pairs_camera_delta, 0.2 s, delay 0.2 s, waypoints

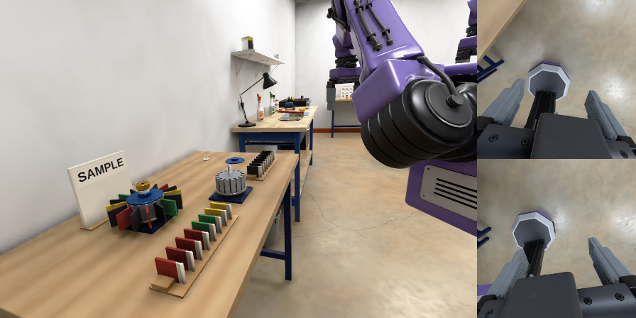R 715 -240 717, 7 95 29, 96 -14 24, 94. L 367 -186 813, 7 95 29, 96 -15 24, 94. Base. Camera 1231, -7 -95 -29

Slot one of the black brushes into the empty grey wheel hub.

R: position x=-2 y=+0 z=+2 rotation rx=-0.1 ry=+0.0 rz=-0.1 | L: position x=-2 y=+0 z=+2 rotation rx=+0.0 ry=+0.0 rz=-0.1 | base forward=+39 left=+2 turn_left=+6.4
